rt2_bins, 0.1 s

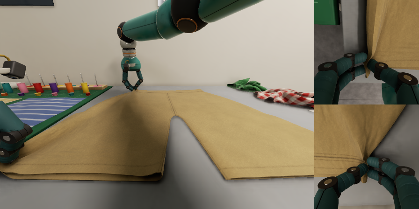R 723 -103 788, 13 -5 -99, 33 94 -1, 0, tips 0 -6 143, 12 9 146, -12 8 145. L 367 147 787, -1 -2 -100, -33 -94 2, 0, tips 0 9 143, 12 -7 144, -12 -7 144. Base. Head -20 23. Camera 179 -32 918, 86 -32 -39, -34 -94 0

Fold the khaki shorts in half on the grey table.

0 128 127 132 129 127 128 255 128 129 127 128 127 128 128 127 128 128 127 133 129 127 128 255 128 128 128 128 128 128 128 128 128 128 128 128 128 128
